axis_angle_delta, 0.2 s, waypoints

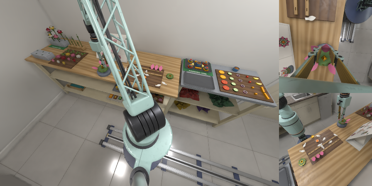R 584 -520 137, -1 -1 -100, 4 100 -1, 37. Base. Camera 3 141 745, 18 -55 -81, -95 -31 0

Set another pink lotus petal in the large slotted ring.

position: 0.1 -0.1 -1.1; rotation: 0.32 -0.91 0.25 0.9; gripper: 2.9
